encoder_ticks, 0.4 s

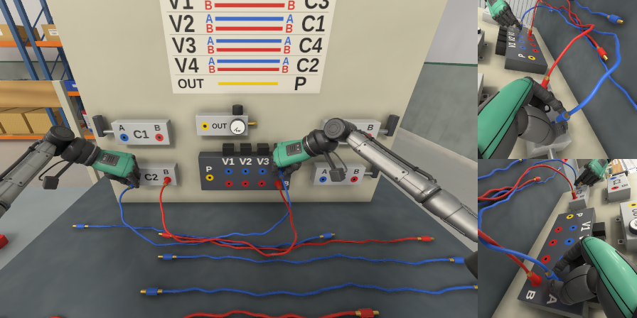R joints 75 33 -53 71 85 -63 -73, 672 -130 171, 53 -1 -85, 2 100 0, 1, tips 15 35 124, 16 57 126, 6 45 63, -10 43 56, -22 42 50. L joints 73 36 -34 42 88 -83 -108, 671 338 134, 48 -2 -88, 4 100 0, 2, tips 15 -34 124, 22 -57 127, 7 -45 63, -10 -43 55, -22 -42 50. Torso joints 268. Base. Head 0 22. Camera 138 0 501, 89 0 -46, 0 -100 0
2902,2423,1439,2851,3018,1329,1213,1,15,35,124,16,57,126,6,45,63,-10,43,56,-22,42,50,2879,2460,1662,2528,3047,1109,816,2,15,-34,124,22,-57,127,7,-45,63,-10,-43,55,-22,-42,50,268,0,0,2048,2049,2298

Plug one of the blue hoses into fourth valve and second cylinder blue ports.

2904,2420,1439,2845,3018,1329,1211,0,20,70,106,24,21,105,6,45,63,-10,43,56,-22,42,50,2893,2449,1659,2501,3042,1110,804,0,23,-64,111,22,-26,111,7,-45,63,-10,-43,55,-22,-42,51,268,0,0,2048,2050,2298
